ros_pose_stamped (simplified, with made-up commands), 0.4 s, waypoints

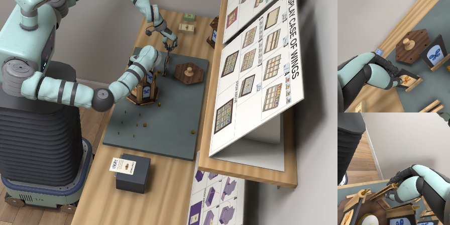R 458 90 930, -8 0 -100, -56 83 4, 6, tips 13 30 105, 20 51 106, 6 48 105. L 599 294 919, 0 0 -100, -100 4 0, 1, tips 13 -33 104, 20 -46 105, 5 -46 105. Base. Camera 636 -1214 2199, 0 65 -76, 99 10 9
right_pose: {position: {x: 0.4577, y: 0.0901, z: 0.9297}, orientation: {x: 0.293, y: -0.955, z: -0.012, w: 0.036}}
right_gripper: {position: 0.0063}
right_thumb: {thumb_x: 0.0127, thumb_y: 0.0305, thumb_z: 0.1048}
right_index: {index_x: 0.0203, index_y: 0.0507, index_z: 0.1055}
right_middle: {middle_x: 0.0058, middle_y: 0.0480, middle_z: 0.1052}
left_pose: {position: {x: 0.5993, y: 0.2945, z: 0.9188}, orientation: {x: -0.691, y: 0.723, z: 0.002, w: 0.000}}
left_gripper: {position: 0.0006}
left_thumb: {thumb_x: 0.0128, thumb_y: -0.0326, thumb_z: 0.1044}
left_index: {index_x: 0.0199, index_y: -0.0458, index_z: 0.1054}
left_middle: {middle_x: 0.0052, middle_y: -0.0459, middle_z: 0.1048}
base: {forward: 0.0000, left: 0.0000, turn_left: 0.000}

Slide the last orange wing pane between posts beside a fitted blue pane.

right_pose: {position: {x: 0.4578, y: 0.0897, z: 0.9496}, orientation: {x: 0.293, y: -0.955, z: -0.012, w: 0.036}}
right_gripper: {position: 0.0132}
right_thumb: {thumb_x: 0.0125, thumb_y: 0.0268, thumb_z: 0.1047}
right_index: {index_x: 0.0204, index_y: 0.0540, index_z: 0.1056}
right_middle: {middle_x: 0.0058, middle_y: 0.0512, middle_z: 0.1053}
left_pose: {position: {x: 0.5862, y: 0.2724, z: 0.9798}, orientation: {x: -0.647, y: 0.763, z: -0.002, w: -0.001}}
left_gripper: {position: 0.0000}
left_thumb: {thumb_x: 0.0134, thumb_y: -0.0350, thumb_z: 0.1037}
left_index: {index_x: 0.0193, index_y: -0.0443, index_z: 0.1047}
left_middle: {middle_x: 0.0051, middle_y: -0.0455, middle_z: 0.1042}
base: {forward: 0.0001, left: 0.0001, turn_left: 0.000}
